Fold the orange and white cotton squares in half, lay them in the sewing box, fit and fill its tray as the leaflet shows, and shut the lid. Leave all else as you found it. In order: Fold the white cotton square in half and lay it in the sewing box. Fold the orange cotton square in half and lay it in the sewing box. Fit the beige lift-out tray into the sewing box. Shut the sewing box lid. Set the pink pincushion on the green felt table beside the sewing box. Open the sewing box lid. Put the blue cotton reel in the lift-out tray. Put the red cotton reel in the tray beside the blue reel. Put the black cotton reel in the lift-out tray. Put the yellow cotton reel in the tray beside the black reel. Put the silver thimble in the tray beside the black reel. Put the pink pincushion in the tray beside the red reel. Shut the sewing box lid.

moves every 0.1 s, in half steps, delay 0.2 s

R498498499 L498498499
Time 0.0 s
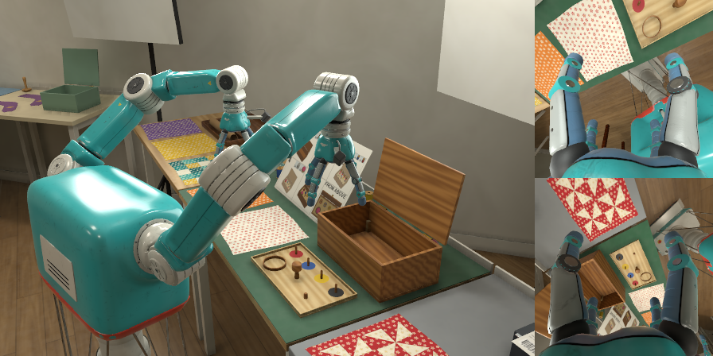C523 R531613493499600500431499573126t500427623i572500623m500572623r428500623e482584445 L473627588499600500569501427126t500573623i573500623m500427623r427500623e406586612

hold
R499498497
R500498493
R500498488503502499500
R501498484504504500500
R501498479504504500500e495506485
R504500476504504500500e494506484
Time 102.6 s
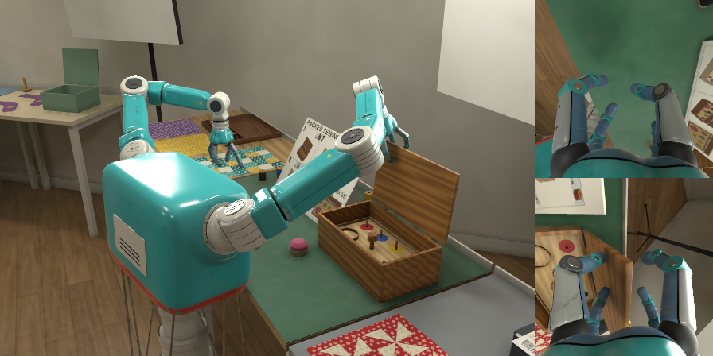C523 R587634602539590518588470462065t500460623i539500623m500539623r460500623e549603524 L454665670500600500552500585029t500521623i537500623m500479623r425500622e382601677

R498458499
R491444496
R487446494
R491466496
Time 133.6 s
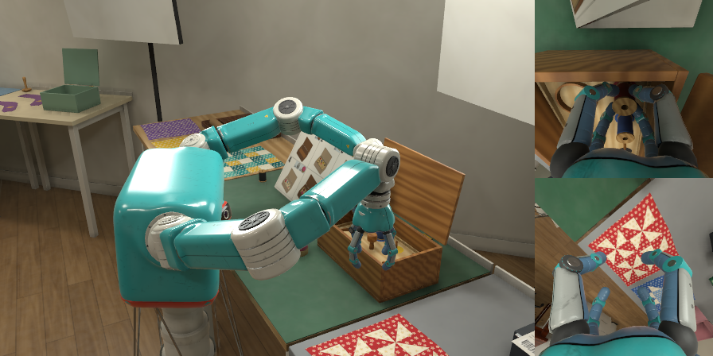C523 R549645477500600500556500417065t500460623i539500623m500539623r460500623e495607432 L569684590501600500536500593026t500518623i518500623m500479623r478500623e513614635

L498498499t499485493m495521490
Lt500492497i492500497m497511496r512500495
Lt500499500i499500500m500501500r501500500
Lt500501500i501500500m500499500r499500500
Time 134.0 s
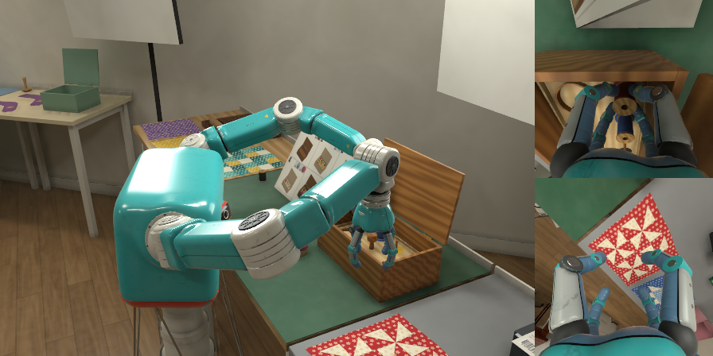C523 R549645477500600500556500417065t500460623i539500623m500539623r460500623e495607432 L569684590500600500536500593026t500518623i518500623m500479623r478500623e513614635

Lt500503500i503500500m500497500r498500500
Lt500504499i504500499m500497499r497500499
Lt500508499i509500499m500493499r492500499
Lt500508500i509500500m500493500r492500500
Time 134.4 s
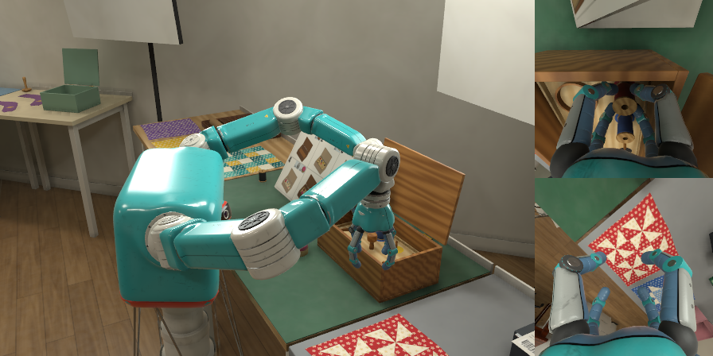C523 R549645477500600500556500417065t500460623i539500623m500539623r460500623e495607432 L569684590500600500536500593031t500521624i520500623m500477624r476500623e513614635

Lt500506500m500495500r496500500
hold
Lr501500500
hold
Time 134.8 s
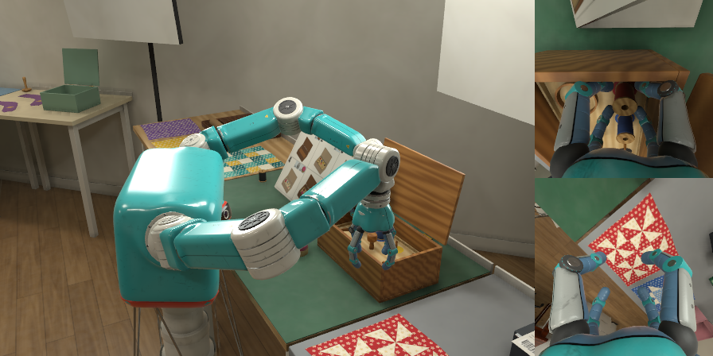C523 R549645477500600500556500417065t500460623i539500623m500539623r460500623e495607432 L569684590500600500536500593045t500529623i528500623m500471623r469500623e513614635

hold
L499484502
L499464502
L494452501
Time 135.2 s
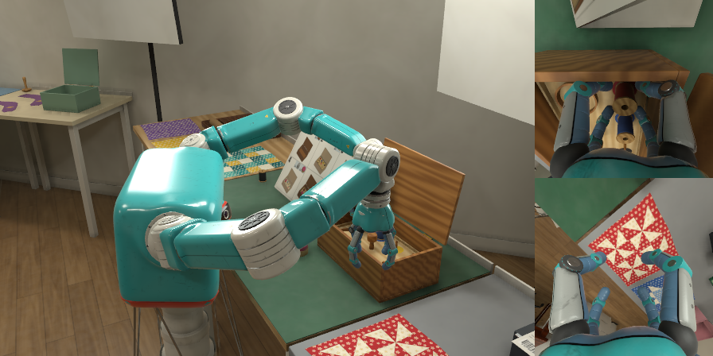C523 R549645477500600500556500417065t500460623i539500623m500539623r460500623e495607431 L569684590500600500536500593046t500530623i529500623m500471623r470500623e513614635

L487454501
L473456509501502503500
L455450518500502504500
L435454530500502504500
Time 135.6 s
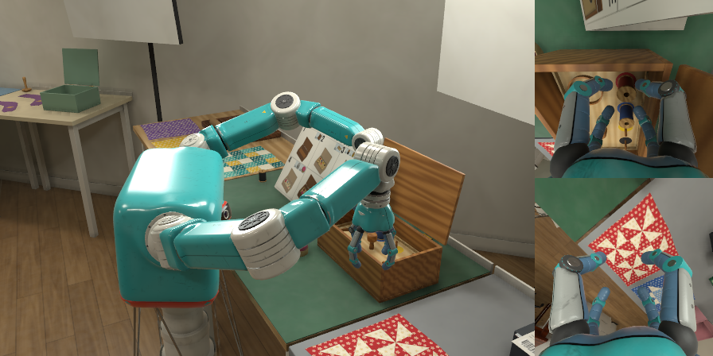C523 R549645477500600500556500417065t500460623i539500623m500539623r460500623e495607431 L567675591500600500536500593046t500530623i529500623m500471623r470500623e512610636

L427466539502504504500
L424486548501504506500
L420504558501504506500
L423520564501504506500
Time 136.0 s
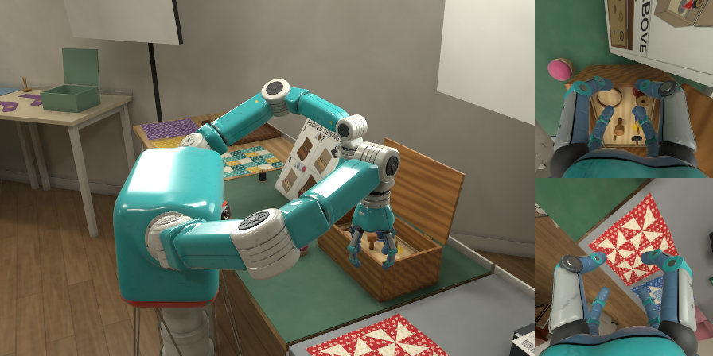C523 R549645477500600500556500417065t500460623i539500623m500539623r460500623e495607432 L554667598497600500538501592046t500530623i529500623m500470623r470500623e505602647

L427530565501504506500
L439532558
L455528544
L470518528
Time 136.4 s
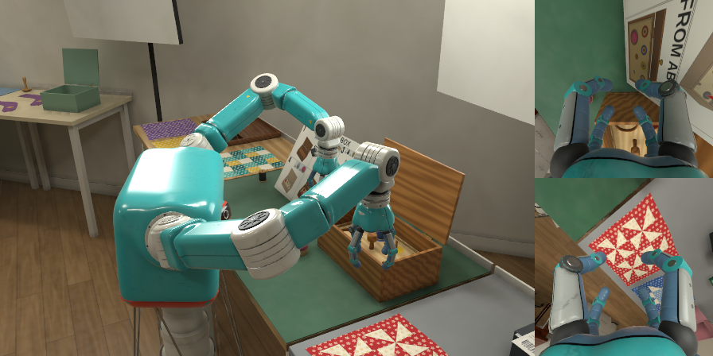C523 R549645477500600500556500417065t500460623i539500623m500539623r460500623e495607432 L537672612494600501541502591046t500530623i529500623m500470623r470500623e495600663

L486506510
hold
hold
hold
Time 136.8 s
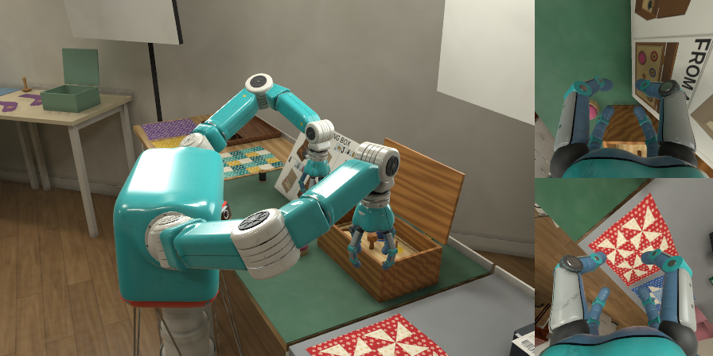C523 R549645477500600500556500417065t500460623i539500623m500539623r460500623e495607432 L532675617494600501541502591046t500530623i529500623m500470623r470500623e491601670

R497490501 L498490499
R497482501e504498498 L498482499e501492503
R497470501e506492499 L499470502e500484504
R498462499e506482499 L499462502e500478504
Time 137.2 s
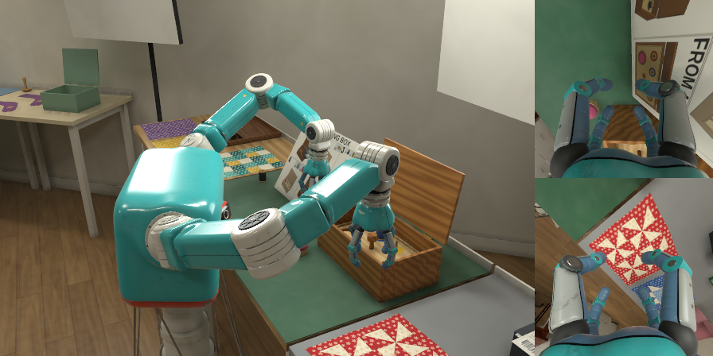C523 R549644477500600500556500417065t500460623i539500623m500539623r460500623e495607432 L532675617493600501541502591046t500530623i529500623m500470623r470500623e491601670

R498456499e504474500 L497456501e500474504
R497448501e503468502 L498448499e500468504
R497444501e502464504 L498444499e498466503
R497450501e502466504 L498448499e499466502
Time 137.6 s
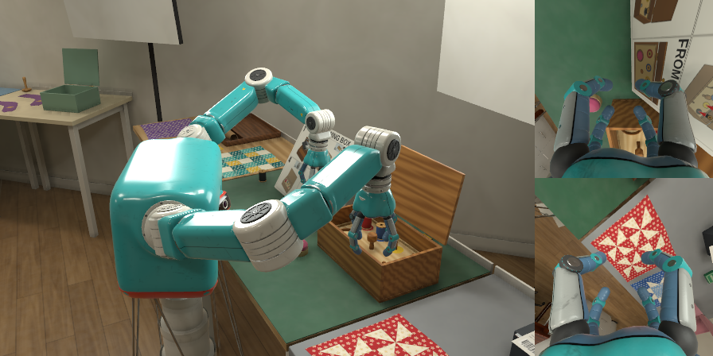C523 R549635477500600500556500417065t500460623i539500623m500539623r460500623e496603432 L532666617493600501541502591046t500530623i529500623m500470623r470500623e490597671

R498456499e502468501 L498456499e499468502
R498458499e500466500 L497458501e499468502
R497458501e500466500 L499460502e499468502
R497458501e502466501 L500458500e500468500
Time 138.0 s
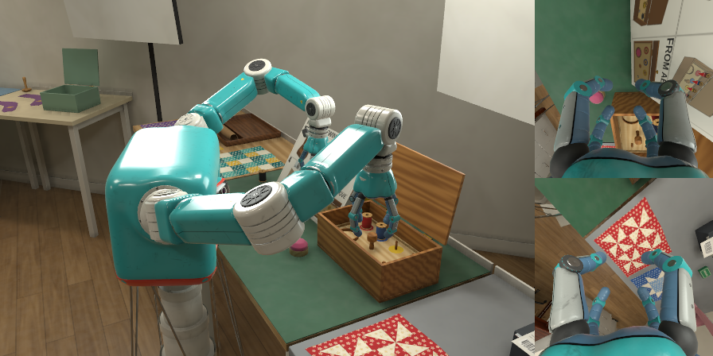C523 R549625476500600500556500417065t500460623i539500623m500539623r460500623e496596432 L532656617493600501541502591046t500530623i529500623m500470623r470500623e490589671

R498460499e502466501 L498458499e500468500
R500460500e502468501 L497460501e499468502
R499460502e502468501 L497460501e499468502
R497458501e502466501 L497458501e502468501
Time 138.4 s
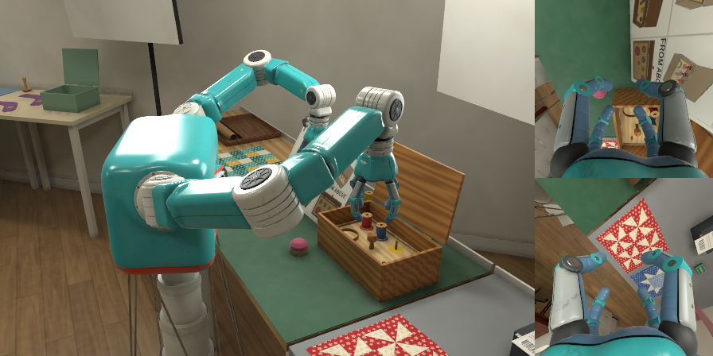C523 R549616477500600500556500417065t500460623i539500623m500539623r460500623e496588433 L532647617493600501541502591046t500530623i529500623m500470623r470500623e490582671

R498456499e500464500 L498456499e502466501
R498454499e502462501 L500454500e502464501
R497454501e502462501 L499454502e502464501
R497452501e502462501 L497452501e502464501
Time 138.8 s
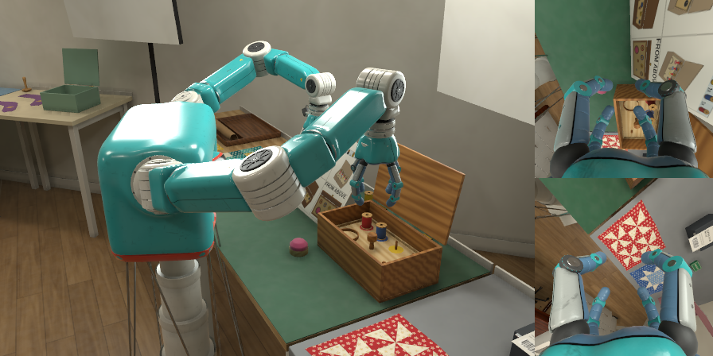C523 R549607477500600500556500417065t500460623i539500623m500539623r460500623e497580433 L532638617493600501541502591046t500530623i529500623m500470623r470500623e490575672

R498454499e502462501 L498454499e502464501
R498456499e502462501 L498456499e502466501
R497458501e502464501 L498458499e502468501
R497458501e503468502 L497458501e502470501
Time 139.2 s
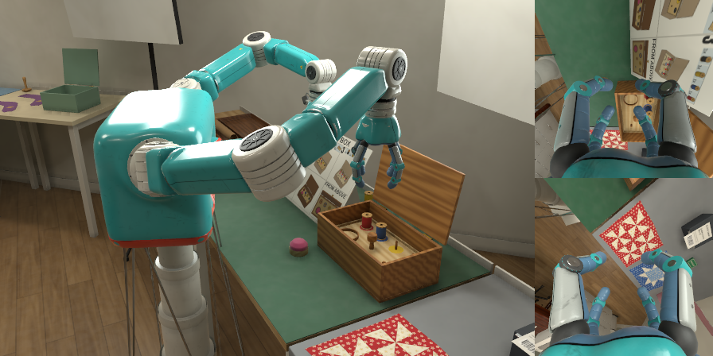C523 R549598477500600500556500417065t500460623i539500623m500539623r460500623e497572433 L533628617493600501541502591046t500530623i529500623m500470623r470500623e490567672

R497460501e503470502 L497460501e502472504
R498464499e503470499 L497464501e503474502
R500474500e501476498 L498476499e505482503
R499486502e503490499 L498484499e503496502
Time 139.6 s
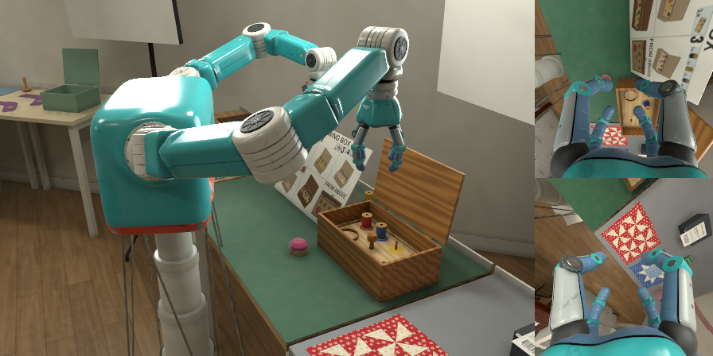C523 R549589477500600500556500417065t500460623i539500623m500539623r460500623e498565434 L532620617493600501541502591046t500530623i529500623m500470623r470500623e490560673

R497494501e503504499
Re502504501
hold
L497496501
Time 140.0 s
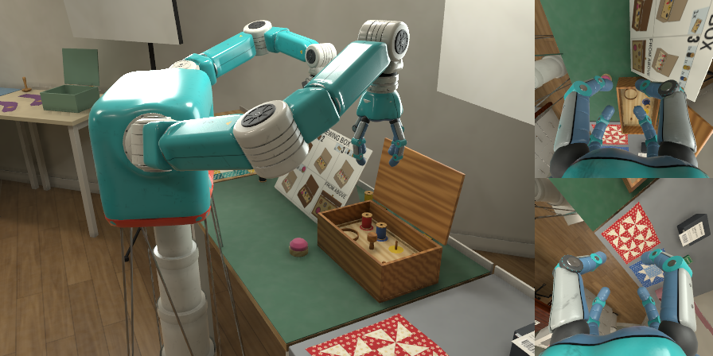C523 R549587477500600500557500418065t500460623i539500623m500539623r460500623e498562433 L532618617493600501541502591046t500530623i529500623m500470623r470500623e491558673

hold
B500500504
B501500516
B501500532
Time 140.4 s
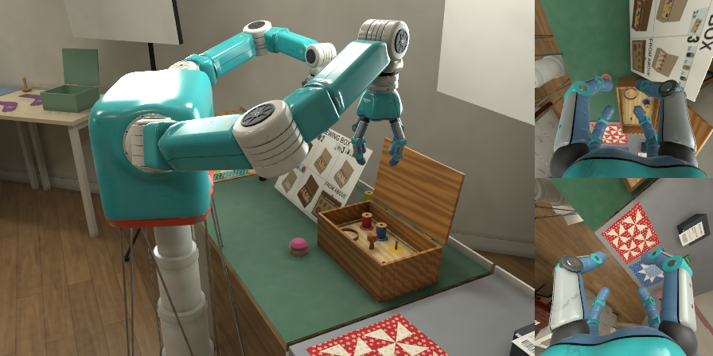C523 R549587477500600500557500417065t500460623i539500623m500539623r460500623e498562433 L532618617493600501541502591046t500530623i529500623m500470623r470500623e491558673

R500496504 B501501539
B502502533
R500498500 B501504516
hold
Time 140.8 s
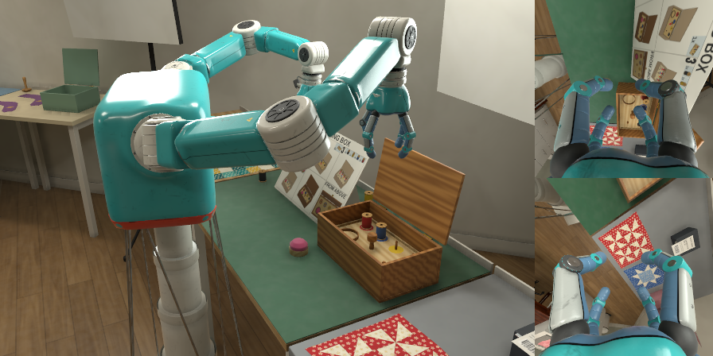C523 R556587487500600500564500423065t500460623i539500623m500539623r460500623e508562438 L527618625493600500532502595046t500530623i529500623m500470623r470500623e482558677

R494496494
hold
hold
hold
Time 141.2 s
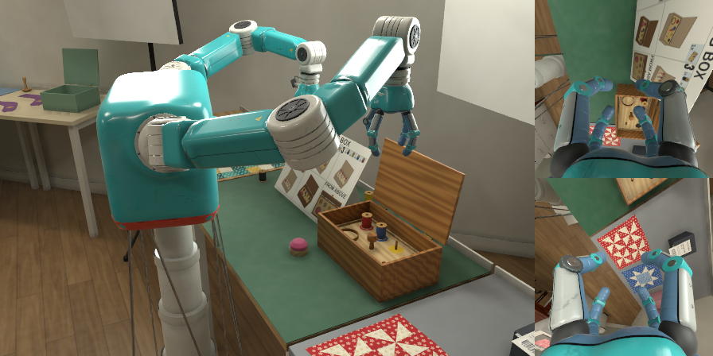C523 R557587488500600500565500424065t500460623i539500623m500539623r460500623e511562440 L526618626493600500531502595046t500530623i529500623m500470623r470500623e479558678

hold
hold
hold
L490512520 B500500500
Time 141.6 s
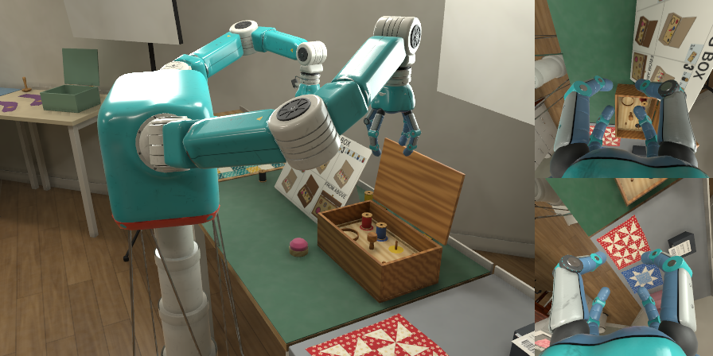C523 R558587488500600500565500424065t500460623i539500623m500539623r460500623e511562440 L526618626493600500531502595046t500530623i529500623m500470623r470500623e479558678

L482528543
L476542563499502502500
L468548575
L465554580502500501500
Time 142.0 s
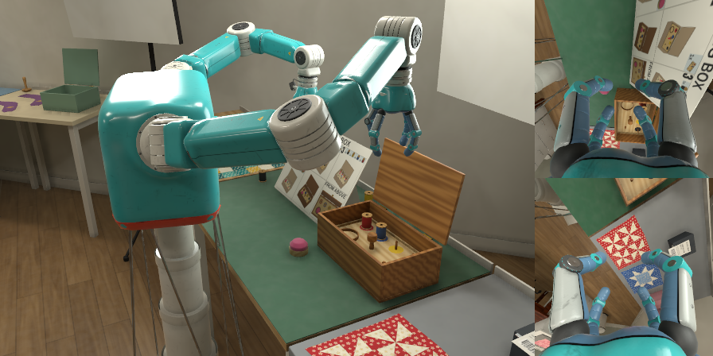C523 R558587488500600500565500424065t500460623i539500623m500539623r460500623e512562440 L525622632493600500531502595046t500530623i529500623m500470623r470500623e477559681

L467554581502502501500
L469554580501502503500
L467554581
L466554583
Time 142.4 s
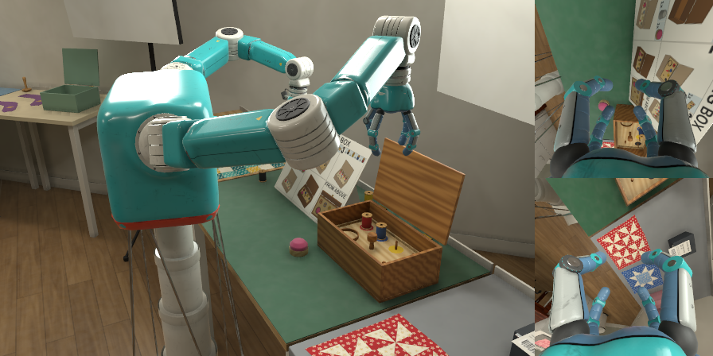C523 R558587488500600500565500424065t500460623i539500623m500539623r460500623e512562440 L517634650492600500532503595046t500530623i529500623m500470623r470500623e465564690

L467552581502502501500
L467554581
L467554584501502503500e466508512
L467552581
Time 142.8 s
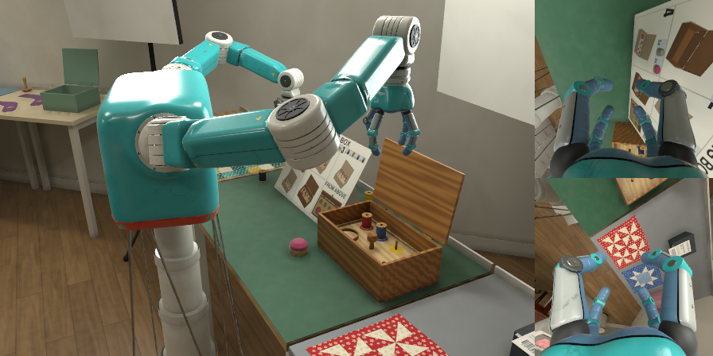C523 R558587488500600500565500424065t500460623i539500623m500539623r460500623e511562440 L510647668490599501533503594046t500530623i529500623m500470623r470500623e454568695

L467552581
L466554583502502501500
L467554581
L468554579
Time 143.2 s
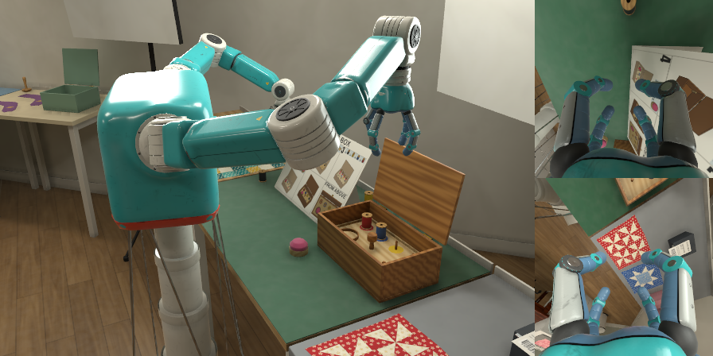C523 R558587488500600500565500424065t500460623i539500623m500539623r460500623e511562440 L503659686489599501534503594046t500530623i529500623m500470623r470500623e447570698

L468554579502502501500
L466554578501502503500
L468554575
L475544560
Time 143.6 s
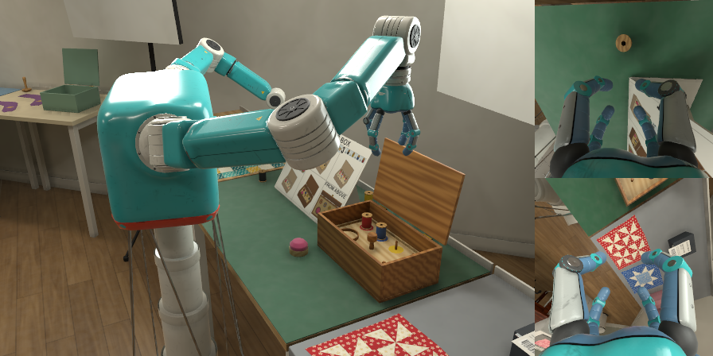C523 R558587488500600500565500424065t500460623i539500623m500539623r460500623e511562440 L496672703487599501536503593046t500530623i529500623m500470623r470500623e444575699

L482532543
L489516521
hold
hold
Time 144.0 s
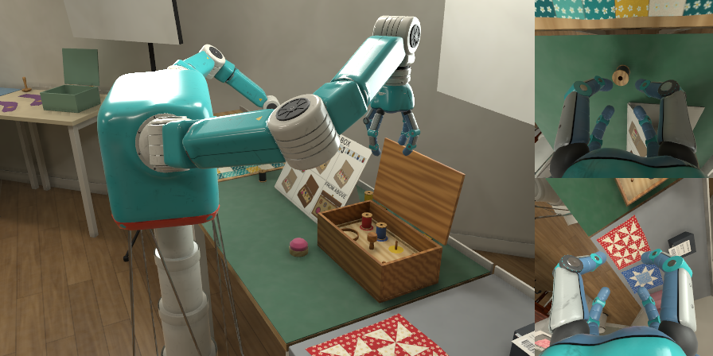C523 R558587488500600500565500424065t500460623i539500623m500539623r460500623e511562440 L491681715487599501536504593046t500530623i529500623m500470623r470500623e444580699

L493518500
L486538503
L484548502
L487548501
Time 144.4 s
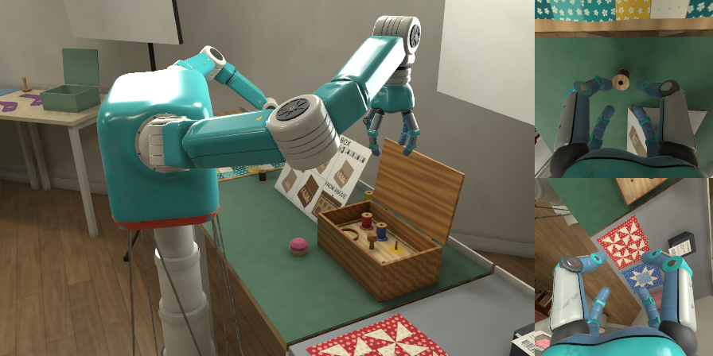C523 R558587488500600500565500424065t500460623i539500623m500539623r460500623e511562440 L490684715487599501536504593046t500530623i529500623m500470623r470500623e445582699

L490546501e518526495
L493538500
L497522501
hold
